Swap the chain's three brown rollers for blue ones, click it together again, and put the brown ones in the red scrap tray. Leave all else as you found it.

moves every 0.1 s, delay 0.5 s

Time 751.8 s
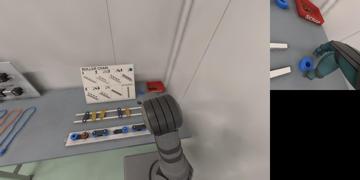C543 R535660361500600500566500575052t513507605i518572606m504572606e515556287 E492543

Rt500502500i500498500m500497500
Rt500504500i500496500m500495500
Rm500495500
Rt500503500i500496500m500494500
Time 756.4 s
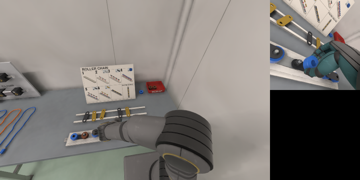C543 R474648321500600501520499598032t513514605i518559605m503559605e524549268 E492543

R488509502
R494510502
R498510501
R500510501t499515497i499492498m501493497
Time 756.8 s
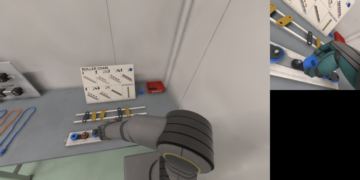C543 R474648322500600500520500598032t513514605i518559605m503559605e524549268 E492543

R501509501
R501506501
hold
hold
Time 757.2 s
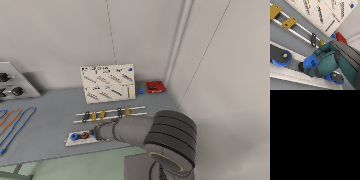C543 R469651322500600500520500598032t513514605i518559605m503559605e517551269 E492543

hold
R501504500
R501508500
R501511500
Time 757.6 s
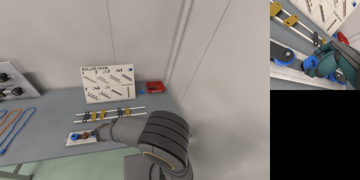C543 R469654322500600500520500598032t512514605i518559605m504559605e515552270 E492543

R501510501
hold
hold
Rt501515497
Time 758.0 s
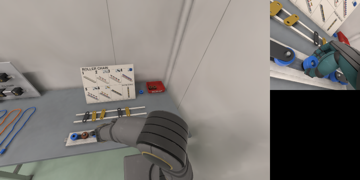C543 R469655322500600500520500598032t512514605i518559605m504559605e514552270 E492543

hold
hold
R501500500t500508499i500496499m500497499
Rt499500500i500499500m500500501
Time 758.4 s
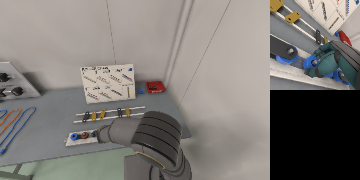C543 R469658322500600500520500598032t512514604i518559605m504559605e512553270 E492543

Rt500499500i500501500m500501500
Rt500498500i500502500m500502500
Rt500498500i500502500m500502499
Rt500498500i500503500m500503500
Rt500493500i500510500m500510500
Rt500495500
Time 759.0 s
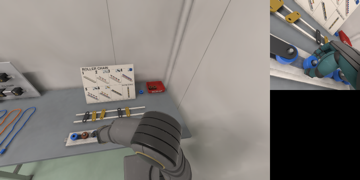C543 R469658322500600500520500598035t512512605i518559605m504560605e512553270 E492543

Rt500497500i500508500
hold
hold
Rm500501500
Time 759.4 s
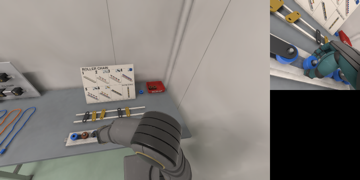C543 R469658322500600500520500598039t512510605i518562605m504562605e512553270 E492543

hold
hold
R501490501
R498479501
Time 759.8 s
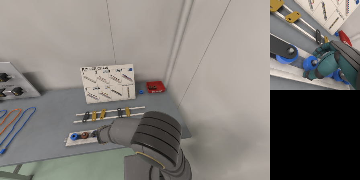C543 R469658322500600500520500598052t512506605i518571605m504571605e512553270 E492543

R485469499500497500500
R469467496500493500500
R450476492500489499500
R438487490500487500500
R431497489500485500500e463515499
R430500490500484501500e461519499
R432504490500484501500
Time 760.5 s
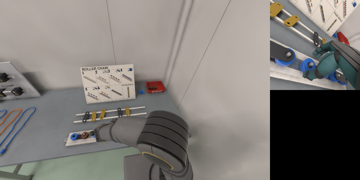C543 R467652322499600500520500598052t512506605i518571605m504572605e516552269 E492543

R437509491500485501500
R454519493500490501500
R473527497
R490528499500498501500
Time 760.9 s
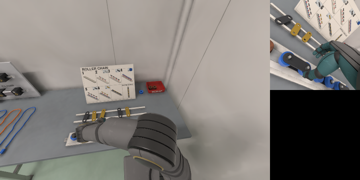C543 R444646318500600500502500600053t512506605i518571605m504572605e505556269 E492543

R498523501
R501514501
R501506501
hold
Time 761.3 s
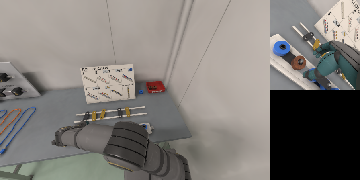C543 R423650315501600500486500599053t512506605i518571605m504572605e494564270 E492543

hold
hold
Rt500505500i500495500m500495500
hold
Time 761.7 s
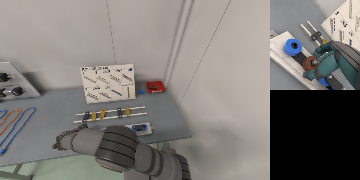C543 R422658315500600500485500599053t512506605i518571605m504572605e490567270 E492543

Ri500495500m500495500
Rt500504500i500495500m500495500
Rt500504500i500495500m500495500
Rt500504500i500495500m500495500
Rt500504500i500495500m500495500
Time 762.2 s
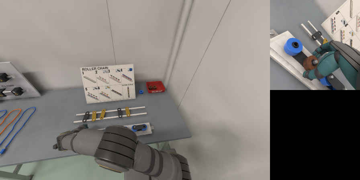C543 R422658315500600500485500599049t512508605i518569605m504570605e490567270 E492543

Rt500504500i500495500m500495500
Rt500501500i500499500m499500500
Rt501507499i500497499m500499499
Rt501512498i500495499m500498499
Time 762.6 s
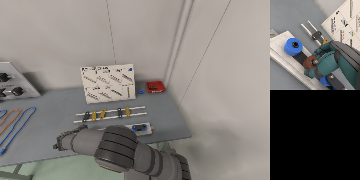C543 R422658315500600500485500599037t513513605i518563605m504563605e491567270 E492543

Rt501515497i500492498m500496499
hold
Rt501514498i499490498m500494499
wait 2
R501490501
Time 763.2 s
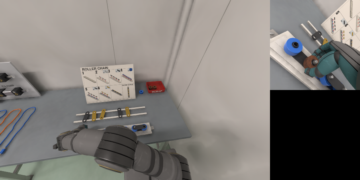C543 R422658315500600500485500599033t513515604i518561605m503561605e491567270 E492543

R501481501
R503472502
R508471506
R521476517501501500500
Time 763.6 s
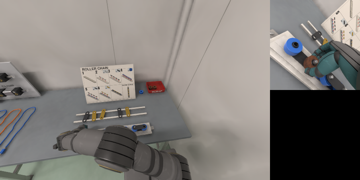C543 R422658315500600500485500599032t513515605i518560605m503561605e490567270 E492543

R535484530502502500500
R547491541502503500500
R553496546502503500500t500515497
R555499548502503500500
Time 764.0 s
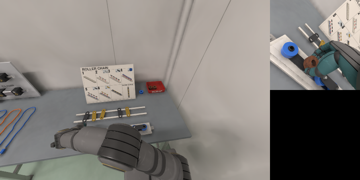C543 R422652315500600500485500599032t513515605i517560605m503561605e493565270 E492543

R556500548502503500500
R555500547502503499500
R556499547503503499500
R556499547503503500500
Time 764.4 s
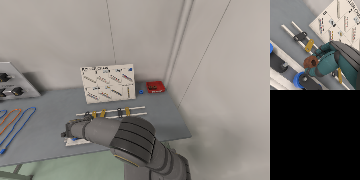C543 R434646326499600502488498599032t513515605i517560605m503561605e501559271 E492543

R556499548503503500500
R556500548502503500500
R555500548502504500500
R556500547502504500500
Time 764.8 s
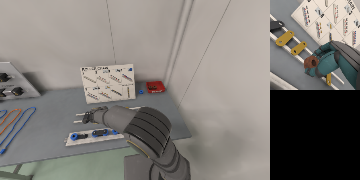C543 R454646343500600505491495600032t512515605i517560605m503561605e508555274 E492543

R556499547503503500500
R556499547503503500500
R555499548503503500500
R555499548503503500500
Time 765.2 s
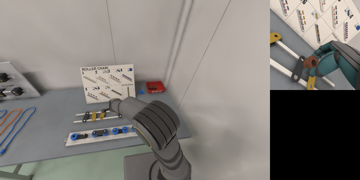C543 R474646360500600508495492600032t512515605i517560605m503561605e513554278 E492543

R556500548503503500500
R556500547503503500500
R556499548503503500500
R556499548503503501500
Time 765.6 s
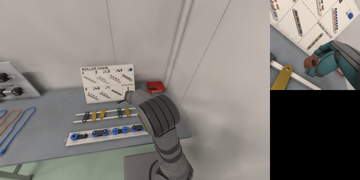C543 R496646379501599511499489599032t512515605i517560605m503561605e516556288 E492543

R557499548503503501500
R557499547503503501500
R556499547503503500500
R556499547503503500500
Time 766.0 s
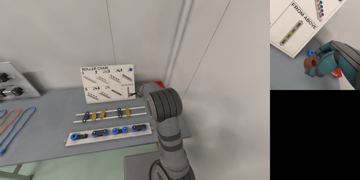C543 R513646394501599514503486599032t512515605i517560605m503561605e522559296 E492543

R555500547503503500500
R552500544503503500500
R547502539
R535505529502502500500
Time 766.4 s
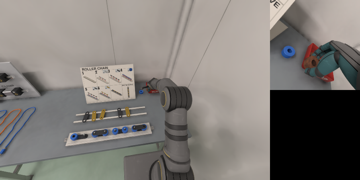C543 R533646411501599516506484598032t512515605i517560605m503561605e536566308 E492543

R524509520
R511507510
R504504504501501500500
hold
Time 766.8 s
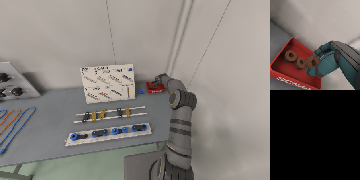C543 R552646428502598519510481598032t512515605i517560605m503561605e550579317 E492543

R499499500
hold
hold
hold
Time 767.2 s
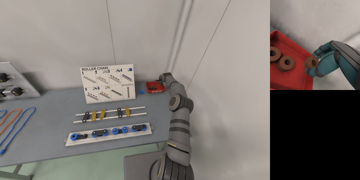C543 R560649435502598520511480597032t512515605i517560605m503561605e554593323 E492543

hold
hold
R499500499
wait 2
R500499500
hold
R499503500
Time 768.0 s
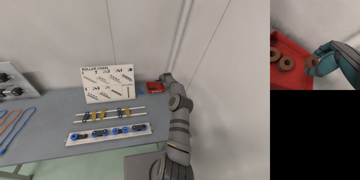C543 R560649435502598521512479597032t512515605i517560605m503561605e554593323 E492543

R498511501
R497520501
R498527501
R499527500
R500522500
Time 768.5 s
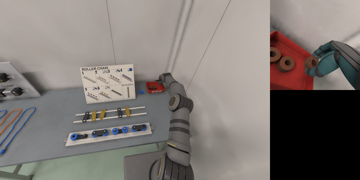C543 R560649435502598521512479597032t512515605i517560605m503561605e554592323 E492543

R500514500
hold
R500502500
hold
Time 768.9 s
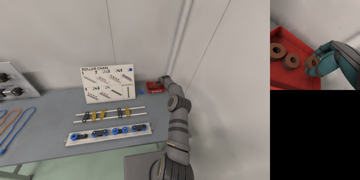C543 R559657435502598520512479597032t512515605i517560605m503561605e553596324 E492543

hold
hold
Rt501507499i500496499m500497499
Rt500499500i500499500m500499500
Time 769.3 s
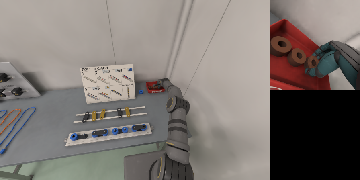C543 R559661435502598521512479597032t512515605i517560605m503561605e553598325 E492543

Ri500501500m500501500
Rt500499500i500502500m500502500
Rt500499500i500503500m500503500
Rt500498500i500503500m500503500
Rt500495500i500507500m500507500
Rt500496500
Rt501498500
hold
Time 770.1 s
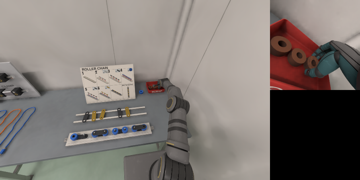C543 R559661435502598521512479597036t512513605i518562605m503562606e553598325 E492543

hold
hold
R500491500t500498500i500503500m500502500
R500482500
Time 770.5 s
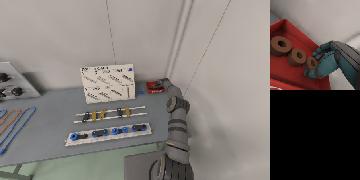C543 R559661435502598521512479597047t512509605i518568605m503569606e553598325 E492543

R500472499
R497469498500499500500
R483470493498497500500
R467474487495494500500
R451482481492491500500e493475491
R442491476491489500500
